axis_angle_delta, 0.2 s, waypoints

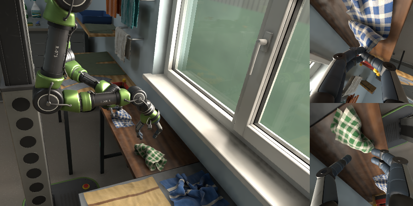R 394 -232 122, 3 9 -100, -94 34 0, 47, tips 0 -33 145, 12 32 146, -12 31 147. L 349 109 91, 60 50 -63, -80 40 -45, 0, tips 0 8 143, 12 -1 146, -12 0 144. Base. Camera -32 -1077 822, 41 78 -48, 91 -41 10

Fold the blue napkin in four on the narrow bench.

right position: 0.0 0.0 0.0; gripper: 4.7; thumb: 0.0 0.0 0.0; index: 0.0 0.0 0.1; middle: 0.0 0.0 0.0
left position: 0.2 3.0 0.4; rotation: -0.97 0.25 0.01 1.6; thumb: 0.0 -2.6 -1.7; index: 0.0 2.4 -1.5; middle: 0.0 1.9 -1.1
base: 0.0 0.0 0.0
